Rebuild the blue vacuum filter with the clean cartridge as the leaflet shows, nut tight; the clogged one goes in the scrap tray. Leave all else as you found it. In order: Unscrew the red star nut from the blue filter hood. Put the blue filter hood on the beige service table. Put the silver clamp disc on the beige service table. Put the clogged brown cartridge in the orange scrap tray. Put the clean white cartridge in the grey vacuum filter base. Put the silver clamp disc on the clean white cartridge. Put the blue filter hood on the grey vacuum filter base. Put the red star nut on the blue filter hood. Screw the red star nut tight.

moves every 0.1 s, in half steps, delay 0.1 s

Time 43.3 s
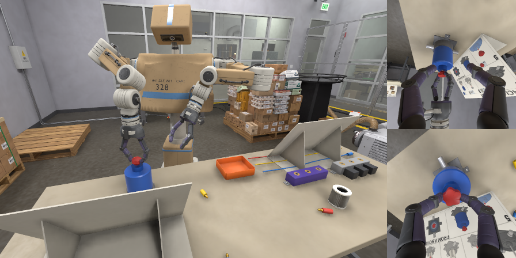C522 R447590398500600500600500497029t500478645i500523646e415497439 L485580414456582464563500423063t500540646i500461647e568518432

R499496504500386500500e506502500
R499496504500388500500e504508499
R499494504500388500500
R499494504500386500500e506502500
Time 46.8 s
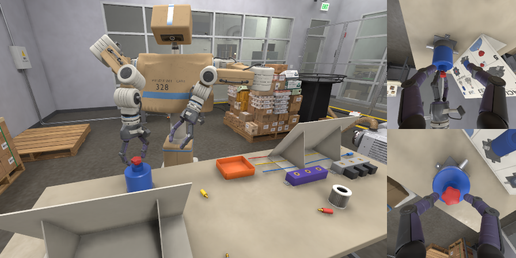C522 R446590398499600500439500421050t500467646i500533646e417494440 L485580414456582464563500423063t500540646i500461647e568518432

R499498502500602500500
R499498502500608500500
R499498504500606500500
R499498504500608500500
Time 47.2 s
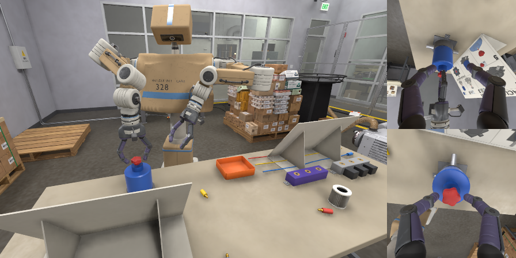C522 R447590398500600500402500482050t500467646i500533646e415499439 L485580414456582464563500423063t500540646i500461647e568518432

R499498504500608502500
R499498504500606502500
R499498504500606500500
R497498505500606500500e504510499
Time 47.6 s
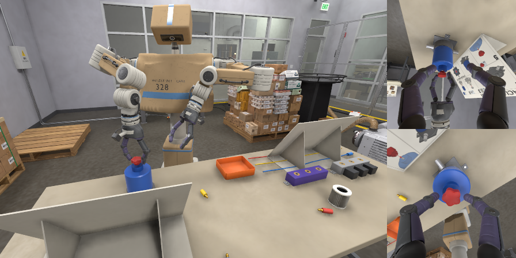C522 R447590398500600501418500557050t500467646i500533646e414503438 L485580414456582464563500423063t500540646i500461647e568518432

R497498505500606502500e506498500
R499496504499604502500
R499496504500606500500e502504500
R497498505500600500500e504498501
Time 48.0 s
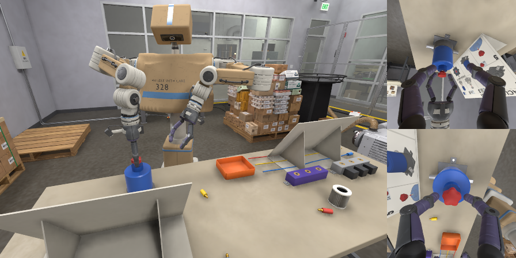C522 R447590398500600500482500598050t500467646i500533646e414503438 L485580414456582464563500423063t500540646i500461647e568518432

R499498504500562500500
R499498504500522500500
R499498504500504500500
hold
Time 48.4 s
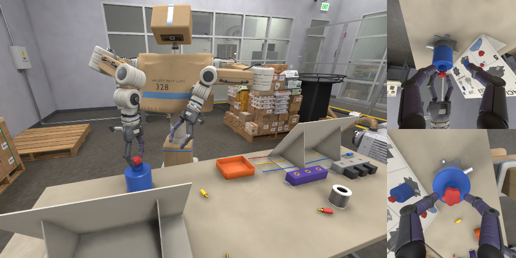C522 R447590398500600500520500598050t500467646i500533646e414503438 L485580414456582464563500423063t500540646i500461647e568518432

Rt500505500i500495500
hold
Rt500505500
Rt500505500i500495500
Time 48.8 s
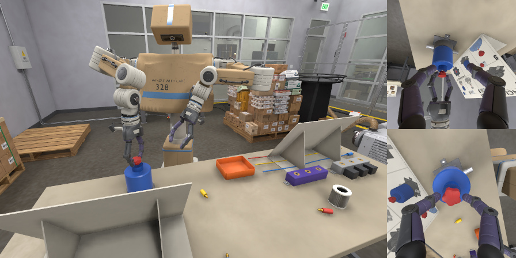C522 R447590398500600500520500598041t500471646i500529646e414503438 L485580414456582464563500423063t500540646i500461647e568518432

Rt500505500i500495500
Rt500505500
Rt500502500i500499500
Rt500514495i500479493
Rt500528487i500460479
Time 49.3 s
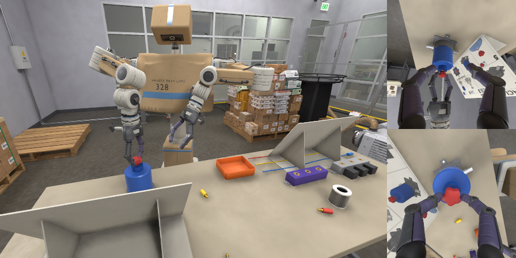C522 R447590398500600500520500598033t500476646i500525646e414503438 L485580414456582464563500423063t500540646i500461647e568518432

Rt500538478i500448465
R499496504500494500500t500537479i500449466
R499496504500460500500t500537479
R499494504500424500500t500536480
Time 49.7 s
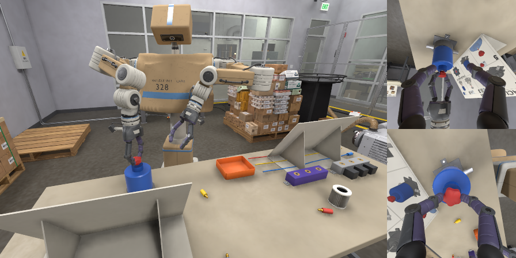C522 R447590398500600501508499600029t500478645i500524645e415502438 L485580414456582464563500423063t500540646i500461647e568518432

R499494504500406498500i500449466
R497494505500402498500
R497494505500402500500
R497494505498402500500
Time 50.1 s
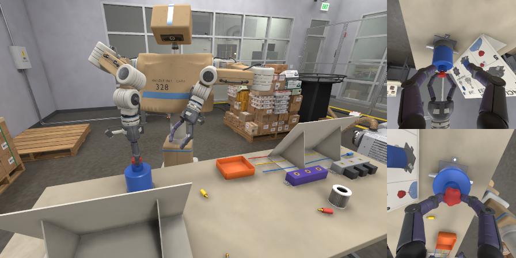C522 R447590398500600501441499581029t500478645i500523645e416499439 L485580414456582464563500423063t500540646i500461647e568518432

R497494505498402500500
R497494505500410500500e502498501
R497492505500440500500
R497488503500472498500
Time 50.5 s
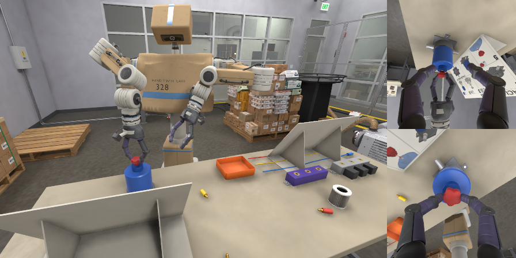C522 R447590398499600500406499533029t500478645i500523646e416497439 L485580414456582464563500423063t500540646i500461647e568518432

R497488503500452498500e500500500
R497488503500416500500e504500501
R497488503498396500500e504498501
R497488503498392500500e504498501
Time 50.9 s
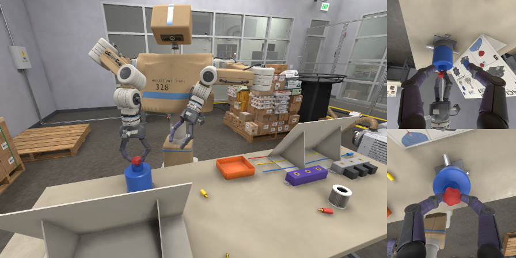C522 R447590398499600500402499481029t500478645i500523646e416496440 L485580414456582464563500423063t500540646i500461647e567518432

R497488503500392498500e507492502
R497488503500398498500e510482506
R497492505500436500500
hold
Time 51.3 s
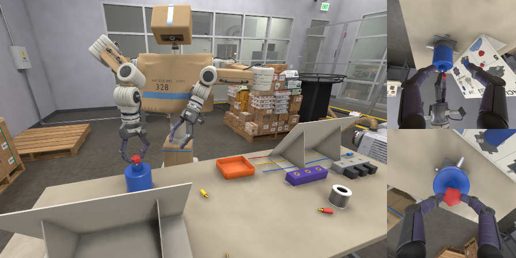C522 R447589398500600500435500424029t500478645i500524645e417493441 L485580414456582464563500423063t500540646i500461647e567518432

hold
hold
R499480502
R496464501
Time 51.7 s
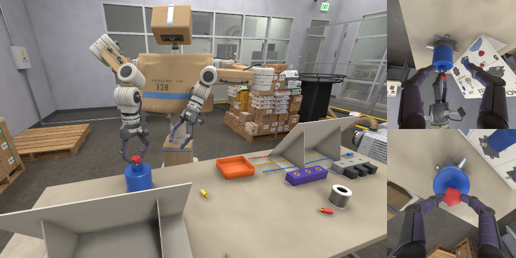C522 R447588398500600500436500423029t500478645i500524645e417492441 L485580414456582464563500423063t500540646i500461647e567518432

R491464498497506497500
R484474494492510494500 L497498503
R475484483489516490500 L483500496
R468492477487522489500 L464502488500502500500
